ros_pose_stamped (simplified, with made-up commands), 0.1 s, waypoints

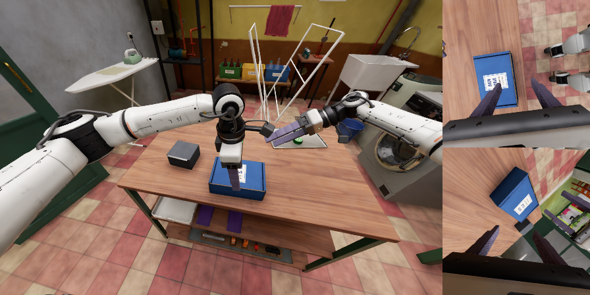R 603 -143 997, 1 78 -63, -56 52 64, 91. L 447 -13 971, 3 -15 -99, -100 6 -4, 80. Base. Head 6 43. Camera 152 9 1367, 73 8 -68, 11 -99 0
right_pose: {position: {x: 0.6030, y: -0.1428, z: 0.9971}, orientation: {x: -0.262, y: 0.863, z: 0.411, w: 0.131}}
right_gripper: {position: 0.0912}
left_pose: {position: {x: 0.4473, y: -0.0133, z: 0.9715}, orientation: {x: 0.682, y: -0.727, z: 0.066, w: 0.042}}
left_gripper: {position: 0.0798}
base: {forward: 0.0000, left: 0.0000, turn_left: 0.000}
head: {pan: 0.106, tilt: 0.751}

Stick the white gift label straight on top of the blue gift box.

right_pose: {position: {x: 0.6032, y: -0.1429, z: 0.9968}, orientation: {x: -0.264, y: 0.863, z: 0.410, w: 0.132}}
left_pose: {position: {x: 0.4436, y: -0.0132, z: 0.9732}, orientation: {x: 0.682, y: -0.727, z: 0.063, w: 0.045}}
base: {forward: -0.0002, left: 0.0001, turn_left: 0.000}
head: {pan: 0.104, tilt: 0.751}
